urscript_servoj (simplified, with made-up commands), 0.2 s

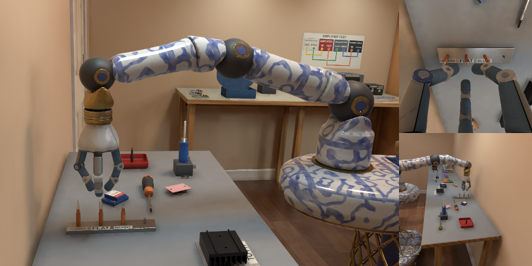R joints -6 68 33 40 -31 78 -133, 674 181 104, -1 -1 -100, -94 34 0, 25, tips 0 -20 147, 18 10 147, -17 10 147. Torso joints 536. Base. Camera 485 1044 458, -3 -97 -25, -100 2 5
servoj([-0.1019, 1.1826, 0.5752, 0.7060, -0.5458, 1.3615, -2.3177])
rq_move(211)
set_thumb([0.000, -0.020, 0.147])
set_index([0.018, 0.010, 0.147])
set_middle([-0.017, 0.010, 0.147])
set_torso([0.536])
set_base([0.000, 0.000, 0.0000])

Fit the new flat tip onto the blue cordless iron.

servoj([-0.0955, 1.1968, 0.5691, 0.7520, -0.5518, 1.3073, -2.3103])
set_index([0.017, 0.010, 0.147])
